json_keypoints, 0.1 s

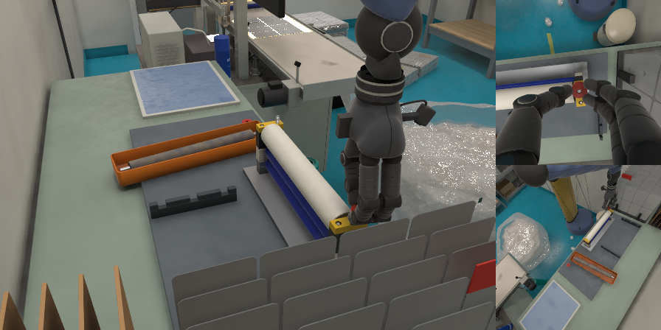R 616 -330 1029, 0 0 -100, 34 94 0, 17, tips 0 -21 177, 15 18 178, -15 18 177. Base. Camera 1008 55 1442, -39 -74 -54, -88 47 -2
{"arm": {"points": [615.9, -330.1, 1148.9, 609.8, -347.6, 1028.9, 622.5, -312.7, 1028.9], "thumb": [0.0, -21.4, 176.6], "index": [15.2, 18.2, 177.9], "middle": [-15.2, 18.4, 177.4]}, "base": [0.0, 0.0, 0.000]}

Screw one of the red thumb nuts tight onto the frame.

{"arm": {"points": [616.0, -328.2, 1148.4, 608.2, -336.6, 1028.5, 624.0, -320.5, 1028.4], "thumb": [0.0, -9.9, 172.6], "index": [15.2, 9.1, 175.0], "middle": [-15.2, 12.0, 175.2]}, "base": [0.1, 0.0, 0.000]}
